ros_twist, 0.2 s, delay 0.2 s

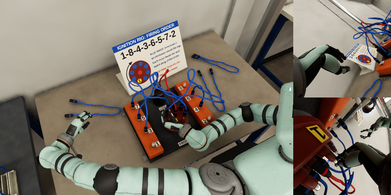R 445 171 167, 97 -25 2, 25 97 2, 2, tips 14 29 106, 21 45 106, 5 42 106. L 520 513 242, 50 -57 -66, -40 52 -75, 22, tips 13 -22 105, 20 -57 105, 5 -57 105. Base. Camera 4 460 1052, 52 -22 -83, -44 -90 -3

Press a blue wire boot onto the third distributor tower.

right_twist: {linear: {x: 0.001, y: -0.001, z: 0.000}, angular: {x: 0.00, y: 0.00, z: 0.00}}
right_gripper: {position: 0.000}
right_thumb: {thumb_x: 0.000, thumb_y: 0.000, thumb_z: 0.000}
right_index: {index_x: 0.000, index_y: 0.000, index_z: 0.000}
right_middle: {middle_x: 0.000, middle_y: 0.000, middle_z: 0.000}
left_twist: {linear: {x: 0.002, y: 0.000, z: 0.000}, angular: {x: 0.00, y: 0.00, z: 0.00}}
left_gripper: {position: 0.022}
left_thumb: {thumb_x: 0.000, thumb_y: 0.000, thumb_z: 0.000}
left_index: {index_x: 0.000, index_y: 0.000, index_z: 0.000}
left_middle: {middle_x: 0.000, middle_y: 0.000, middle_z: 0.000}
cmd_vel: {linear: {x: 0.000, y: 0.000}, angular: {z: 0.00}}
